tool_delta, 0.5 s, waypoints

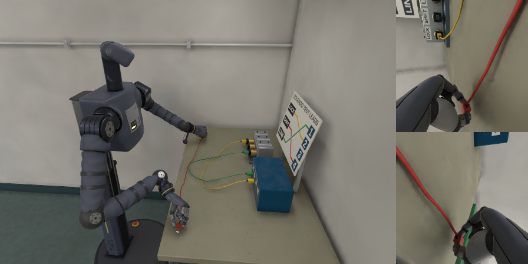R -85 825 721, -7 69 -72, 100 0 -9, 6, tips 15 31 124, 16 61 125, 6 44 71, -10 40 63, -21 39 56. L 32 826 1524, 15 66 74, -98 0 20, 6, tips 15 -30 124, 17 -60 125, 6 -44 68, -10 -40 60, -20 -39 55. Base. Camera 856, 0 46 89, 100 0 0

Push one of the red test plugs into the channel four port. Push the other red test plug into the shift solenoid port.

R478591449475500477494t500510498i501491497m500500495r500501494l500501496 L469421457524500521494t502482494i501516493m500500495r500499496l500500497 B500500500
